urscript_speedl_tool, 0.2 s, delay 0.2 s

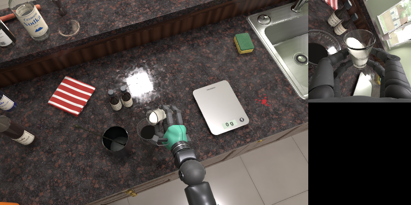R 5 797 319, -32 34 88, 36 -82 45, 37, tips 19 -26 146, 18 27 146, -18 25 146, -18 -24 146. Camera 952, -3 91 42, 100 4 0

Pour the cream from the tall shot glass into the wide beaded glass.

speedl(in_tool([0.008, 0.003, 0.009, 0.00, 0.01, -0.66]), a=5)
rq_move(210)
set_thumb([0.000, 0.000, 0.000])
set_index([0.000, 0.000, 0.000])
set_middle([0.000, 0.000, 0.000])
set_ring([0.000, 0.000, 0.000])
